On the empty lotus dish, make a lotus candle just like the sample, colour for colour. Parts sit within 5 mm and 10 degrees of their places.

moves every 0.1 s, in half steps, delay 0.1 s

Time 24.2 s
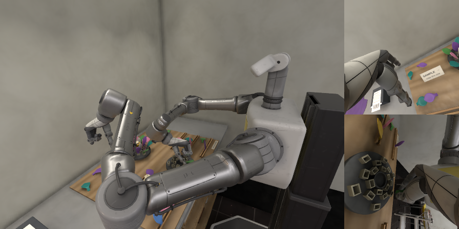C522 R517639430536580452583496556001t516538635i517563636m507547572r489545564e529587505 L424593407500600500594500465073t509510633i517389635m507453580r489457571e474575319

Rt500505498
Rt500505498
Rt500505498
Rt500505499
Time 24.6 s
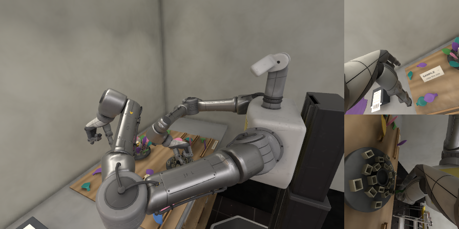C522 R517640430536580452583496556001t516538634i517563636m507547573r489545565e529588505 L424593407500600500594500465073t509510633i517389635m507453580r489457571e474575319

R503498499500498500500t499505499
R503500499t499505499
R503506499502502501500t500506498
R502512501502504501500t499506498r500500501
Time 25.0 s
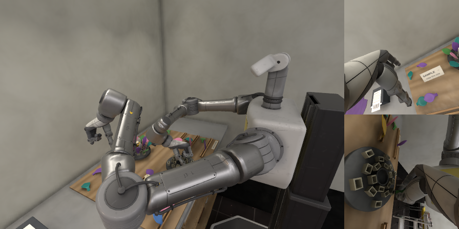C522 R517640430536580452583496556001t516538635i517563636m507547573r489545565e529588505 L424593407500600500594500465073t509510633i517389635m507453580r489457571e474575319

R502514501t499505498
R503514499t499505499
R503512499t499505499
R502508501t499505499
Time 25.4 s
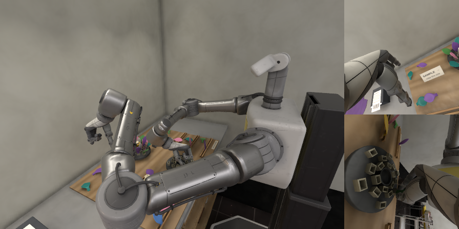C522 R517643430536580452583496555000t517539634i517563636m507547573r489545566e529590505 L424593407500600500594500465073t509510633i517389635m507453580r489457571e474575319

R502506501t499505499
Rt499505498
R503500499t499505498
Rt499505498
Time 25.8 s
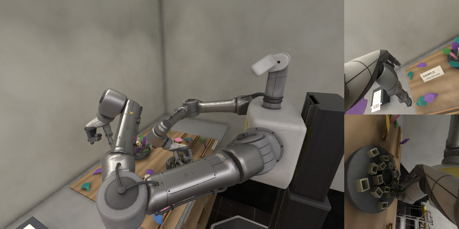C522 R517644430536580452583496555001t517538634i517563636m507547573r489545566e529591505 L424593407500600500594500465073t509510633i517389635m507453580r489457571e474575319

Rt499504499i501496499
Rt499501500i500499500
R503500499502500501500t500499500i500501500
hold
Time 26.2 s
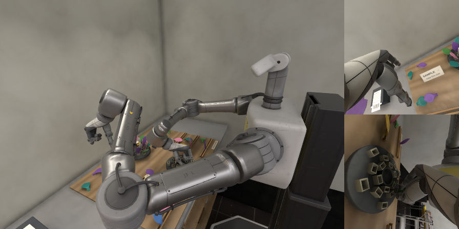C522 R517644430536581453583496555002t516538634i517564636m507547573r489545566e529590504 L424593407500600500594500465073t509510633i517389635m507453580r489457571e474575319

R503500499499500502500t500499500i500501500
Rt500499500i500501500
R503502502t500497500i500503500
hold
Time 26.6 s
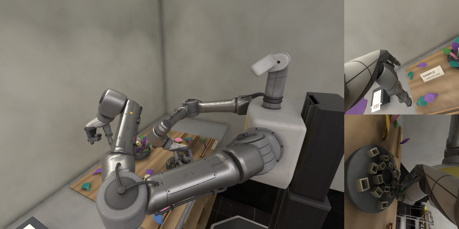C522 R517644430535581452583496555004t516536634i517565636m507548573r489545566e529591505 L424593407500600500594500465073t509510633i517389635m507453580r489457571e474575319

R502496501
R499476504i499501500
R501458503t500501500e496472502
R516450479i500500499m500500502r500499503e491468492
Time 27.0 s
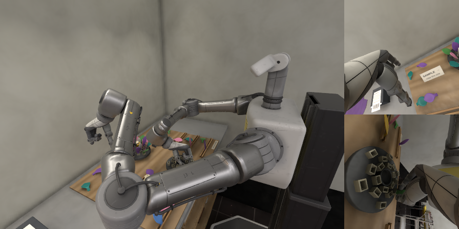C522 R516640430535581452583497555007t516534634i516567636m507548573r489545566e529588505 L424593407500600500594500465073t509510633i517389635m507453580r489457571e474575319

R535454451i500499500m500499504r500499504e487476480
R547474432m500500505r500499504e485494469
R544498433m500499504e485506464
R528520456m499500502r500500502
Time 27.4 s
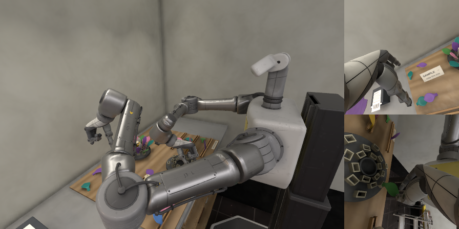C522 R524635418535581453583496555005t516535634i517567636m507547578r489544570e526585500 L424593407500600500594500465073t509510633i517389635m507453580r489457571e474575319

R510528488m499500502r500500501
R493516517
R486498529
R490490522
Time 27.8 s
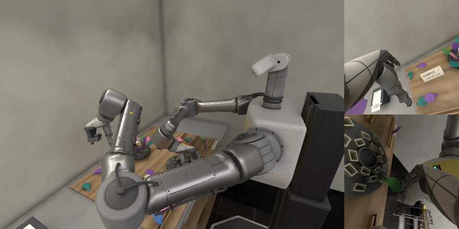C522 R523638419535581452583496555005t516535634i517566636m506547580r489544571e527588500 L424593407500600500594500465073t509510633i517389635m507453580r489457571e474575319

hold
R502498501500500500500
hold
hold
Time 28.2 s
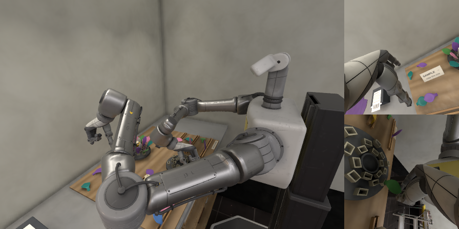C522 R523638420535580452583496555005t516535634i517566636m506547580r489544571e527587501 L424593407500600500594500465073t509510633i517389635m507453580r489457571e474575319

R508488491t500499500i500501500
R512478489t500497500i500503500
R505464515505502503500
R491458554510506507500e513456539
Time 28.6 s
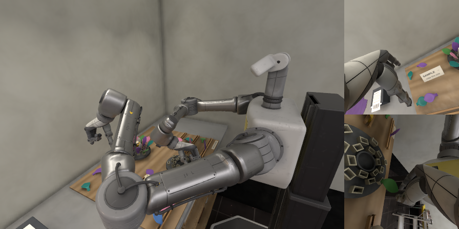C522 R523634420534581453584496555008t516533634i517568636m506547580r489544571e527585501 L424593407500600500594500465073t509510633i517389635m507453580r489457571e474575319

R480468592514508507500e522452555
R474484612518510509500e530464563
R472494620520510510500e532456564
R471496622520510510500e533442555
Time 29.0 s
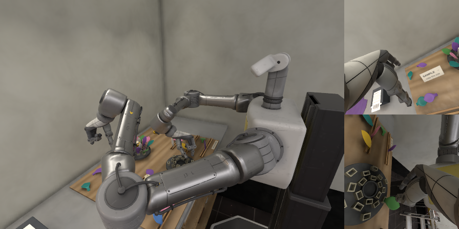C522 R517630442525588461588496548009t516532634i517569636m506547580r489544571e533575515 L424593407500600500594500465073t509510633i517389635m507453580r489457571e474575319

R470496619521510509500e533446545
R469498621522510510500e531438537
R471498622522510510500e532450535
R469494623522510510500e530460531
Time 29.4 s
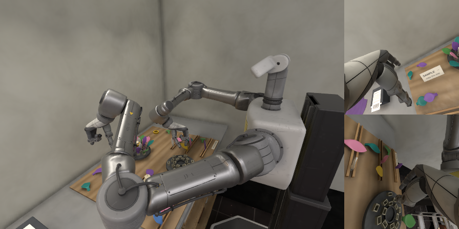C522 R510629467517594472591496541009t516532634i517569636m506547580r489544571e540563524 L424592407500600500594500465073t509510633i517389635m507453580r489457571e474575319

R471500622523510508500e526462522
R469500621523510508500e522462514
R469502621523512508500e517470511
R471508622523512508500e511474505
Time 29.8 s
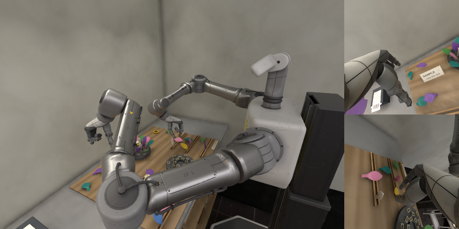C522 R503630492510598485594495533009t516532634i517569636m506547580r489544571e546556529 L424593407500600500594500465073t509510633i517389635m507453580r489457571e474576319

R468510622525510509500e505488503
R469514621526510508500e502508504
R470518619524510506500e496522502
R470524619523510505500e494528498
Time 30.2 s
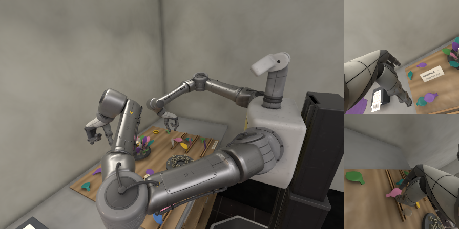C522 R496633517505600500597495524009t516532634i517569636m506547580r489544571e547555530 L424593407500600500594500465073t509510633i517389635m507453580r489457571e474575319

R473526611523508505500e487532494
R476528599520508506500e485532490
R484524568516504505500e484534492
R491522539511502502500e488528490
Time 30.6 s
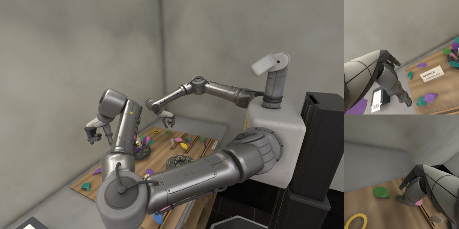C522 R490638538503599512598495518009t516532634i517569636m506547580r489544571e545561529 L424593407500600500594500465073t509510633i517389635m507453580r489457571e474575319

R496512517
R499504504503500502500
R503500499
hold
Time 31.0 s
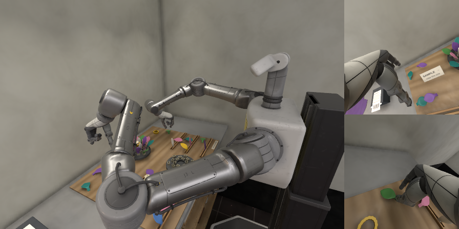C522 R489640540502599514598495518009t516532634i517569636m506547580r489544571e545563529 L424593407500600500594500465073t509510633i517389635m507453580r489457571e474575319

hold
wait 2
R502498501
hold
hold
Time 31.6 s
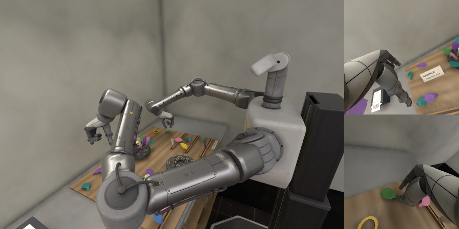C522 R489640540502599515598495518009t516532634i517569636m506547580r489544571e544563529 L424593407500600500594500465073t509510633i517389635m507453580r489457571e474575319

hold
R504520501
R506542499500502500500
R506548499
R503540499
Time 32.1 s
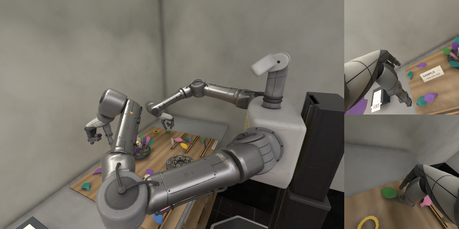C522 R490646540503599514598495517009t516532634i517569636m506547580r489544571e544567528 L424593407500600500594500465073t509510633i517389635m507453580r489457571e474575319

R502528501
R503516499
hold
hold
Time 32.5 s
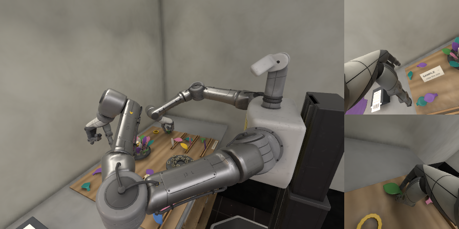C522 R489651540503599515598495517009t516532634i517569636m506547580r489544571e543570528 L424593407500600500594500465073t509510633i517389635m507453580r489457571e474575319

hold
Rt501504500i500495500
Rt501505500i500494500
Rt501505500i501493500
Rt501504500i501493500
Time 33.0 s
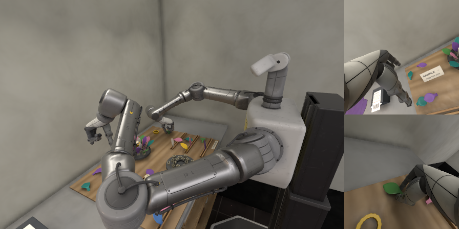C522 R489651540503599515598495517003t516536634i517564636m506547580r489544571e543570528 L424593407500600500594500465073t509510633i517389635m507453580r489457571e474575319

Rt500501500i500497499
Rt500505498i500494497m500500498r500500499
Rm501500496r500500497
Rt501507498i501494498
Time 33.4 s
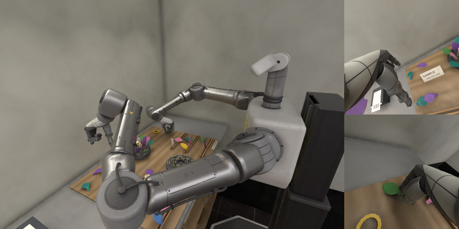C522 R489651540503599515598495517001t516537634i517561635m506547579r489544570e543570528 L424593407500600500594500465073t509510633i517389635m507453580r489457571e474575319

R503492499t501506499i501495499m500500497r500500497
R503482499m500500497r500501497
R504468486503492502500
R506456458508482503500e499462497
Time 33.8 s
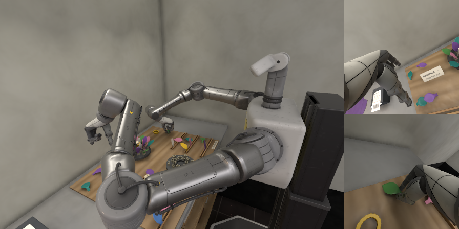C522 R489649540502599515598495517001t516537634i517562636m507547575r489544566e544568529 L424593407500600500594500465073t509510633i517389635m507453580r489457571e474575319

R506444430512472503500e493430481
R505436408514464504500e488414468
R507434397516458505500e487424465
R507440390516456508500e485424454
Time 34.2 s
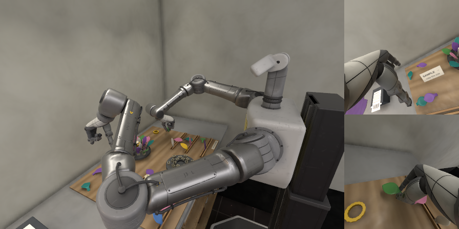C522 R490637525495597523592496538001t516537634i517562636m507547574r489545566e543551525 L424593407500600500594500465073t509510633i517389635m507453580r489457571e474575319

R508454388518454509500i501494498m500500499e479428441
R510466387517452511500t501506498i501493498r500500499e476442439
R511478385514452512500m500500498e473464442
R511488385513452513500r500500499e472478441
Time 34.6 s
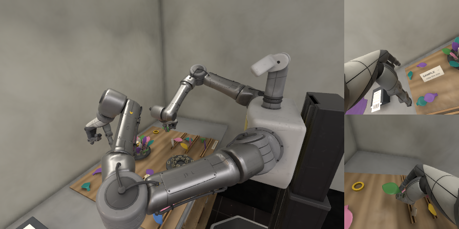C522 R491629502478592531575496566001t516537634i518562636m507547573r489545565e539538513 L424593407500600500594500465073t509510633i517389635m507453580r489457571e474575319

R510498387513452516500r500500499
R510506387511452517500
R510510387510452518500e465500429
R510516387507452519500e466488406
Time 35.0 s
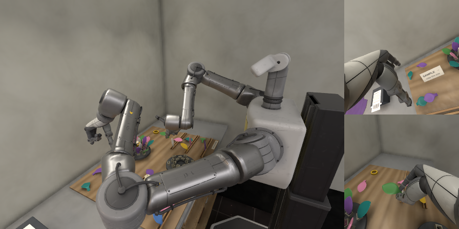C522 R491628478457586528548495588001t516537634i518561636m507547572r489545564e533537499 L424593407500600500594500465073t509510633i517389635m507453580r489457571e474575319

R510522390506452520500e467496404
R511530392504452519500e468516414
R509534403502456518500
R507532416499462516500
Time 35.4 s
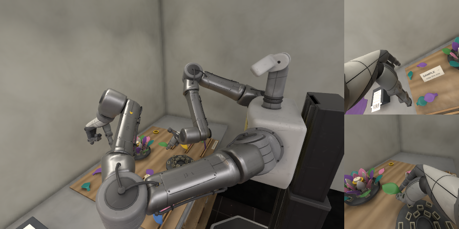C522 R492633454438577514516495599001t516537634i518561636m507547572r489545564e526538479 L424593407500600500594500465073t509510633i517389635m507453580r489457571e474575319

R506528439498472513500
R505526467500484507500
R503518488499492504500
R502508497t501505499i500495499
